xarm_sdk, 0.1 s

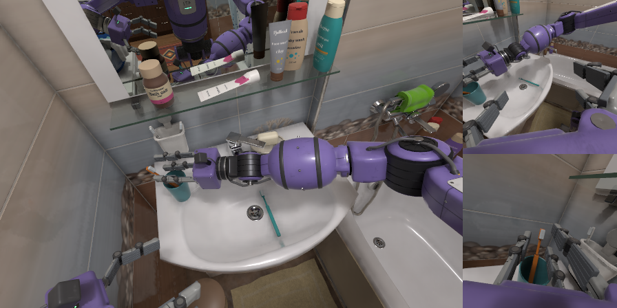R 653 242 1054, 37 92 -11, 93 -36 9, 38. L 359 213 1147, 34 -84 -42, -85 -46 25, 128. Camera 239 112 1541, 64 -11 -76, -27 -96 -10
right.set_servo_cartesian([653.5, 242.4, 1054.2, 142.0, -81.8, 106.4])
right.set_gripper_position(254)
left.set_servo_cartesian([359.4, 213.2, 1147.1, 148.8, -60.9, -33.4])
left.set_gripper_position(850)

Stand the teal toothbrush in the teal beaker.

right.set_servo_cartesian([646.2, 223.6, 1061.5, 143.6, -81.9, 104.3])
left.set_servo_cartesian([359.2, 212.9, 1147.2, 148.8, -60.9, -33.5])
